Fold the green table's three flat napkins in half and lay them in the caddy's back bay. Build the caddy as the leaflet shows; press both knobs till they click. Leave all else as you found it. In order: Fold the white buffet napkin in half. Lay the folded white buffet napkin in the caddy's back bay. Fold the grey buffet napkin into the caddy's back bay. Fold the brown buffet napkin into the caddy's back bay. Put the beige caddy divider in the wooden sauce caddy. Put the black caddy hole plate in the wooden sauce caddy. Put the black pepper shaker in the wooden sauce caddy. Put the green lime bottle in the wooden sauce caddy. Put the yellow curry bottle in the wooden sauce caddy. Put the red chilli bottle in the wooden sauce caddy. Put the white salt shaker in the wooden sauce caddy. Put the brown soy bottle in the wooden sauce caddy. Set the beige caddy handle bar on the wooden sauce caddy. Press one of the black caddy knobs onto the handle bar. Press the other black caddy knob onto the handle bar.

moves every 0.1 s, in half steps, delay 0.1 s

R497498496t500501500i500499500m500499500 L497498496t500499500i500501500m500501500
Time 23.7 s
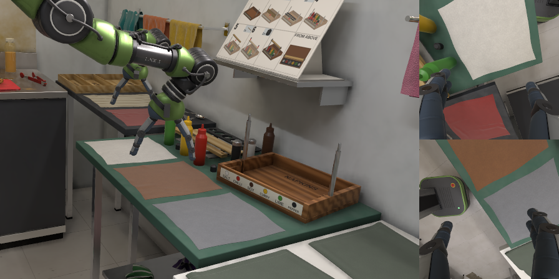C517 R480596530500600500599500510126t500425646i512574647m488574647e427516487 L441597663500600500401500490126t500575645i512426647m488426647e399524603

R501496504507492496500t500503501i500498501m500498501 L511494485499508496500
R509494513516482491500t500501500i500499500m500499500 L535492469496520493500
R514490522524472487500t500502501i500499501m500499501 L558488452494532489500t500497501i500502501m500502501
R518488527529464484500t500505502i500496501m500496501 L569484439493540487500t500493503i500505502m500505502
R516486527529460482500t500501500i500499500m500499500 L570482431491544485500t500498501i500502501m500502501
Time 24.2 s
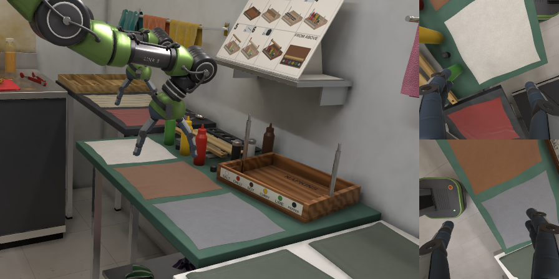C517 R482596532504600508598495519126t500428646i512572647m488572647e426517486 L446596659503600498400503500126t500573646i512428647m488428647e400525601

R512484528531458482500t500505501i500496501m500496501 L567482428491544485500t500496501i500504501m500504501
R507482527529458482500t500498499i500502499m500502499 L562482424491546485500t500501499i500499499m500499499
R505480526529458480500t500505501i500496501m500496501 L556480422491546487500t500494501i500505501m500505501
R505478524527458480500t500499499i500499499m500499499 L551480417491546487500t500502499i500498499m500498499
R502476522525456481500t500503501i500498501m500498501 L551478417493546487500t500495501i500504501m500504501
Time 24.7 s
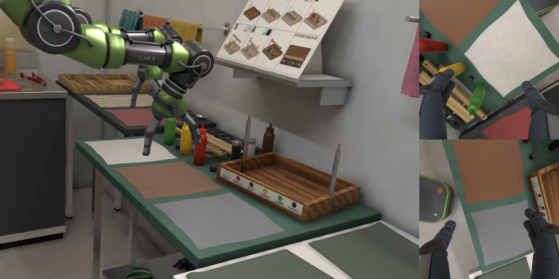C517 R485593538511595529588477542119t500432647i512569648m488569648e422521484 L459593645510599490405513529118t500567647i512432648m488432648e401527594

R500474520523456481500t500509502i500494502m500494502 L549478417494546489500t500502498i500500498m500500498
R498472519523456481500t500499500i500501500m500501500 L549478419494546489500t500498500i500502500m500502500
R495472515523456481500t500504500i500496500m500496500 L547478419494546489500t500491501i500507501m500507501
R493470514520454480500t500496497i500502498m500502498 L545478418494548489500t500499500i500501500m500501500
R488470511518454480500t500498498i500500498m500500498 L540476416494548491500t500496501i500504501m500504501
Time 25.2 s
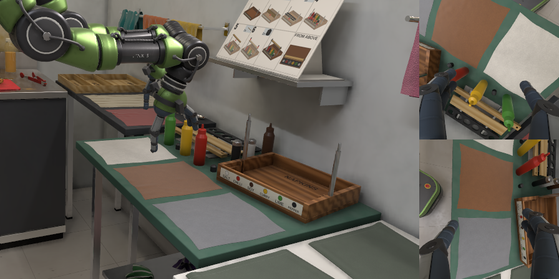C517 R485588543511588547569459560112t500436648i512565649m488565649e418525482 L469589630513597482420521556109t500562648i512436648m488436648e401530586

R485468507518454480500t500497499i500503499m500503499 L534474414494548491500t500503499i500498499m500498499
R483468505516454480500t500507501i500496501m500496501 L528474413494548491500t500497500i500502500m500502500
R482468504516452478500t500501500i500499500m500499500 L523474410494548491500t500502499i500498499m500498499
R482468502514452479500t500507501i500494501m500494501 L521474412496548491500t500495500i500504500m500504500
R482470500512452479500t500499499i500500499m500500499 L519474413496548493500t500502499i500499499m500499499
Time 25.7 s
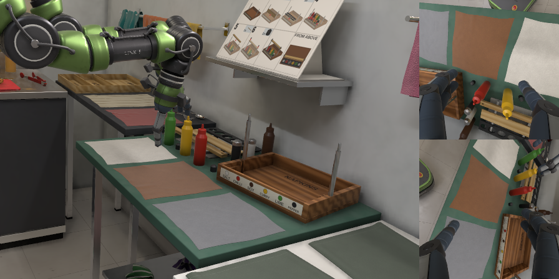C517 R482582545506581559541444572110t500437647i512564648m488564648e414528479 L475584613512596474443528577109t500563647i512437648m488437648e400532580

R481470496510452480500t500500499 L515474413496550493500t500495500i500504500m500504500
R478470492510452478500t500507501i500495501m500495501 L511472412496550493500t500504499i500497499m500497499
R473470489508452478500t500499500i500501500m500501500 L507472413498550492500t500498500i500502500m500502500
R471470487508452478500t500505500i500496500m500496500 L503472414499550494500t500503499i500498499m500498499
R470470483506450478500t500498499i500500499m500500499 L502472416501550494500t500497500i500503500m500503500
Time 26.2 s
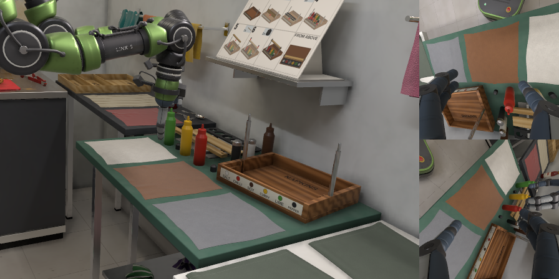C517 R479576545497576565508436576104t500440647i512561648m488561648e409531476 L478579597507595470472531591106t500561647i512439647m488439647e397535573

R472472481504450477500t500502500i500499500m500499500 L498472417501550494500t500499499
R471472479502450477500t500509501i500493501m500493501 L496472417501550494500t500498500
R473474475500452478500t500500499i500500499m500500499 L494470418501550494500t500491501i500507501m500507501
R472474473500452478500t500504500i500496500m500496500 L490472420501550494500t500499500i500501500m500501500
R471476469498452478500t500496499i500500499m500500499 L486472421501550494500t500494500i500504500m500504500
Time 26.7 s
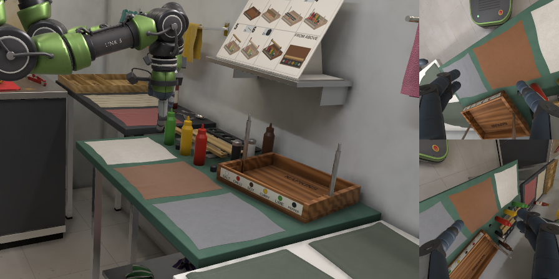C517 R473571541487576563474436572095t500445647i512557648m488557648e405534473 L478574581500595469505531595096t500556647i512443648m488443648e394537568

R471474467497452476500t500501500 L485470423503550493500t500502499i500499499m500499499
R471476465495452476500t500505500i500497500m500497500 L483470424503550493500t500496500i500503500m500503500
R473476465495452476500t500500499i500500499m500500499 L481470426503550493500t500501500i500500499m500500499
R474476462493452477500t500504500i500496500m500496500 L480470429505550493500t500496500i500503500m500503500
R475476458491454475500t500499500i500499500m500499500 L476470431505550493500t500500499i500501500m500501500
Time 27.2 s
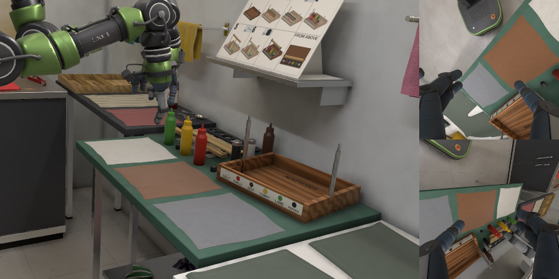C517 R468566535480580556443444560091t500446646i512555647m488555647e400537470 L475569567494596472537528588092t500554646i512445647m488445647e390538563

R477476454489454476500t500499500 L475470434507550493500t500502499
R476476452487454476500 L475468436507550493500t500502500i500501500m500501500
R478474451485454476500 L473468436507550493500t500499500i500500499m500500499
R480474449485454476500t500501500i500499500m500499500 L471468438506550491500t500497500i500501500m500501500
R482474449483456475500t500506500i500495500m500495500 L470468441508550490500t500493500i500504500m500504500
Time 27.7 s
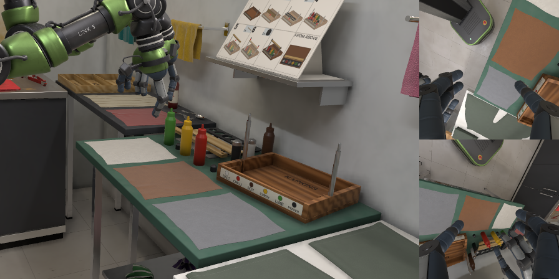C517 R464562526478588542419459542091t500446646i512554647m488554647e395539467 L470563554491597479566522572090t500554646i512447646m488447646e385540560

R483474446481456475500t500500499i500499500m500499500 L468468443508550490500t500499500i500502500m500502500
R485474444481456475500t500507500i500494500m500494500 L466468443510550490500t500495500i500506500m500506500
R486470442479458476500t500499500i500501500m500501500 L465466446510550490500t500501500i500501500m500501500
R486468440478458474500t500504500i500497500m500497500 L465466448510550490500t500499500i500501500m500501500
R488466437476460474500t500500499i500500499m500500499 L466464450510548490500t500501500
